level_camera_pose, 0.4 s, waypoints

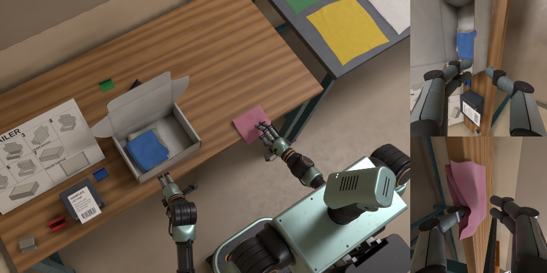R 322 1656 700, -62 24 75, -13 -97 20, 37, tips 0 -27 146, 12 27 147, -12 27 147. L -40 1499 425, -23 76 61, 42 65 -64, 22, tips 0 21 145, 12 -19 147, -12 -19 146. Base. Camera 2476, 6 93 37, 100 -6 0
R580914425438524575487403520037t500500500i500500500m500500500 L490875356477576561542565436022t500500500i500500500m500500500 B500500500

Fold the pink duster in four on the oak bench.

R580915425439530573483405525019t500510499i500490499m500490499 L490875356477576561542565436023
